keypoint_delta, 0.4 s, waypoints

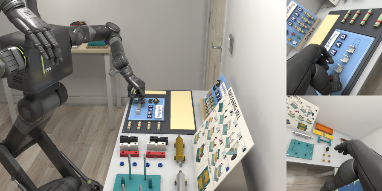R -294 291 868, 0 100 0, 89 1 -45, 96, tips 15 -12 123, 21 106 124, 4 106 125, -13 107 122, -28 104 102. L -54 777 1541, 1 100 1, -84 0 54, 15, tips 17 -26 106, 17 -68 108, 7 -44 74, -10 -40 66, -22 -39 59. Base. Camera 818, -1 44 90, 100 2 0

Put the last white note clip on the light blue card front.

R500500500 L497499602509500514490500484t500500500i500500500m500500500r500500500l501500500 B500500500
